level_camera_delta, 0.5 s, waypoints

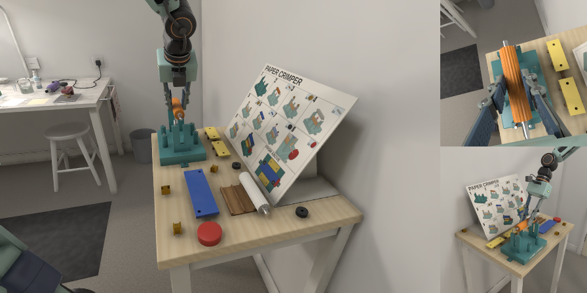R -130 235 690, -15 84 52, 96 0 27, 30. Base. Camera 399, 1 49 87, 100 -2 0

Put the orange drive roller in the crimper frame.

R501531499501500500494
